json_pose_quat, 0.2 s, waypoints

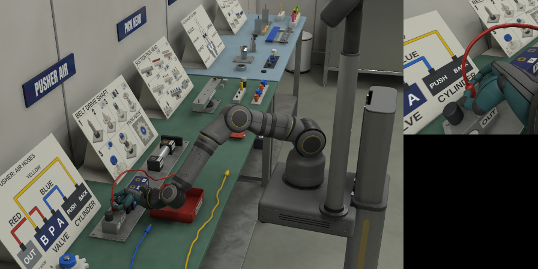R 613 358 74, 73 57 -38, 62 -78 0, 2, tips 16 29 90, 15 48 91, 5 38 52. Camera -167 1662 1058, 30 -84 -44, -94 -33 -2
{"arm": {"position": [0.613, 0.358, 0.074], "rotation": [0.182, -0.784, -0.274, -0.527], "gripper": 0.002, "thumb": [0.016, 0.029, 0.090], "index": [0.015, 0.048, 0.091], "middle": [0.005, 0.038, 0.052]}}

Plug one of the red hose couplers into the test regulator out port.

{"arm": {"position": [0.611, 0.359, 0.062], "rotation": [0.183, -0.785, -0.274, -0.524], "gripper": 0.000, "thumb": [0.019, 0.051, 0.076], "index": [0.022, 0.026, 0.073]}}
